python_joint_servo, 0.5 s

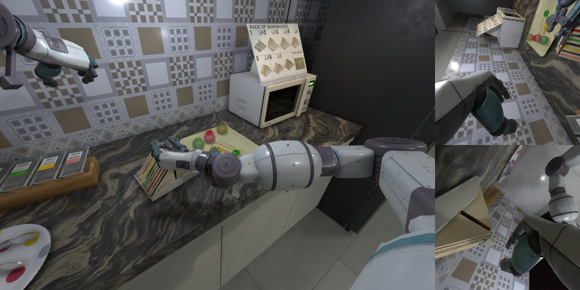R joints 76 67 -69 127 -47 -28 25, 734 -183 182, 99 -7 9, 7 99 9, 15, tips 21 33 153, 23 83 155, 8 55 93. L joints 106 26 -51 98 49 -73 -35, 878 8 391, 78 20 -59, -25 97 0, 56, tips 22 -20 153, 30 -96 155, 6 -96 154. Torso joints 441. Base. Head -34 35. Camera 207 -50 523, 68 -46 -57, -56 -83 0
right.servo_j([1.334, 1.169, -1.209, 2.220, -0.826, -0.488, 0.442])
right.gripper.move(0.015)
right.move_thumb(0.021, 0.033, 0.153)
right.move_index(0.023, 0.083, 0.155)
right.move_middle(0.008, 0.055, 0.093)
left.servo_j([1.847, 0.455, -0.882, 1.709, 0.859, -1.269, -0.605])
left.gripper.move(0.056)
left.move_thumb(0.022, -0.020, 0.153)
left.move_index(0.030, -0.096, 0.155)
left.move_middle(0.006, -0.096, 0.154)
torso.move(0.441)
base.move(0.000, 0.000, 0.000)
head.move(-0.598, 0.607)

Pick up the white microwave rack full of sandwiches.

right.servo_j([1.309, 1.186, -1.161, 2.184, -0.925, -0.320, 0.541])
right.gripper.move(0.016)
left.servo_j([1.843, 0.457, -0.882, 1.711, 0.855, -1.259, -0.610])
left.move_middle(0.006, -0.096, 0.155)
